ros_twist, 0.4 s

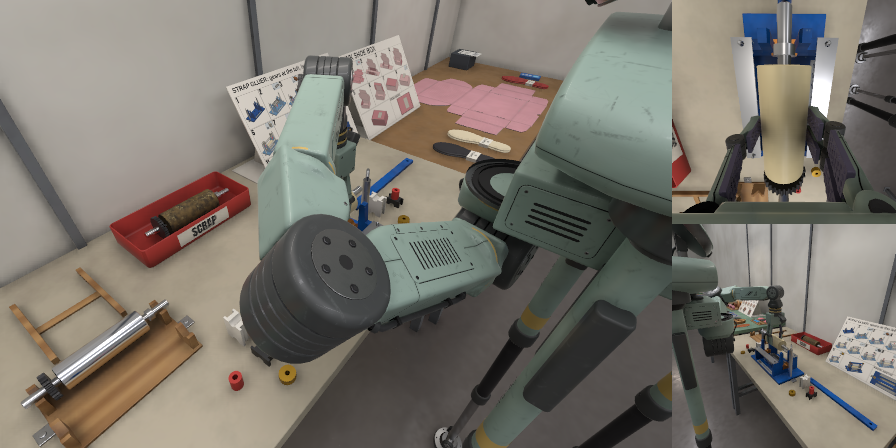R 519 30 960, 0 0 -100, -100 1 0, 55. Base. Camera 195 463 1385, 44 -62 -65, -81 -59 3

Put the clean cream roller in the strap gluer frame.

twist: {linear: {x: 0.000, y: 0.000, z: -0.118}, angular: {x: 0.01, y: 0.00, z: 0.00}}
gripper: {position: 0.045}
cmd_vel: {linear: {x: 0.000, y: 0.000}, angular: {z: 0.000}}
